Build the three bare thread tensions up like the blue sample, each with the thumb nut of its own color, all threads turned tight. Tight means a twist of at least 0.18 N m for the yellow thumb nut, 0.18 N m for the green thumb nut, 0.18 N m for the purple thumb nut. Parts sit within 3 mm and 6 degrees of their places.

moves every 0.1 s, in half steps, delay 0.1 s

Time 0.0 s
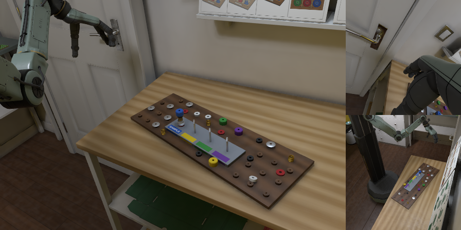C535 R411603520500600500581500559115t519487648i527625649m505626650r484626645e387591425

hold
B505500500
B516500500
B527500500
B531500500
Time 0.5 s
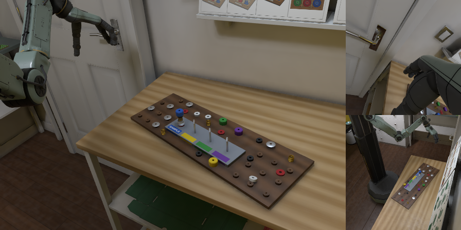C535 R414603522501600500581499559115t519487648i527625649m505626650r484626645e389591427

B525500500
hold
hold
hold
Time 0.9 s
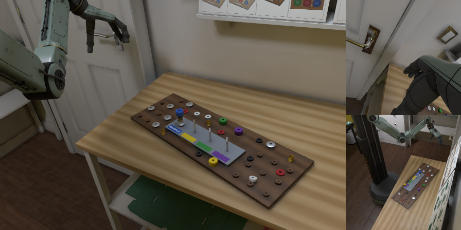C535 R423604528499600499581501559115t519487648i527625649m505626650r484626645e397591433

hold
hold
hold
hold
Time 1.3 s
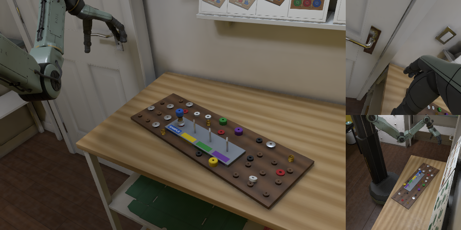C535 R422603527500600500581500559115t519487648i527625649m505626650r484626645e396591432

hold
hold
hold
hold
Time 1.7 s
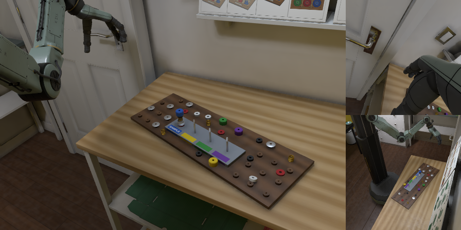C535 R421603527500600500581500559115t519487648i527625649m505626650r484626645e397591432

Ri498500500m500490500r500497500
Ri496500500m500464493r500471500
Ri494500499m501438469r501436480
Ri494500499m502444451r502433450
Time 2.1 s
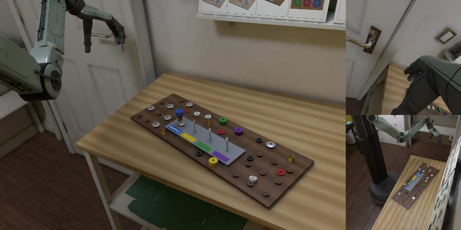C535 R421603527500600500581500559105t519487648i524625649m505598646r484605646e397591432

Rm504469452r503459443
Rr502487462
hold
Rm500500497r500500493
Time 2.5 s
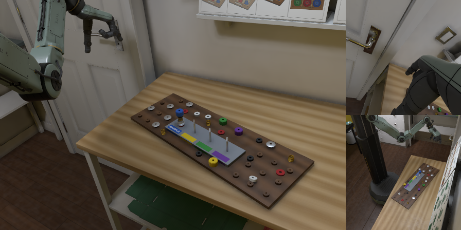C535 R421603527500600500581500559082t519487648i519625648m508553592r487548586e397591432

Rt500501500i500494502r500501495
R505500497500498500500t500504501i500489502m500500499
R514500493500494500500t500507501i500487501
R528500484500486500500t500509501i500488500
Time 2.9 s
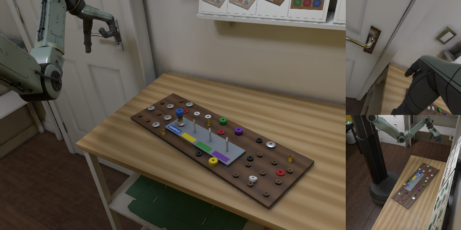C535 R422603527500600500580500560075t520490648i519616650m508553590r487548580e397591432

R542498477500478500500t500510500i500490500
R558500469500472500500t500510500i500490498
R571504463500466500500t499511500i500490492
R576512459501462502500t500510499i501491486
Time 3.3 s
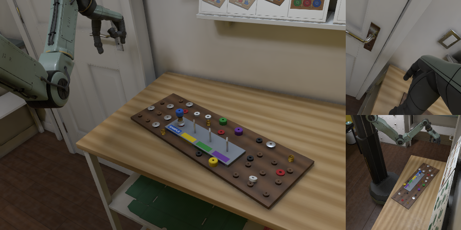C535 R434604520500600500565500576052t520505649i519598647m508553590r487548580e405596425

R578522458501462502500t500510494i502492484
R577538456500462500500t501511486i502492489
R578552455500462500500t502511482i502491495
R578564458500462500500t502508487i501496499
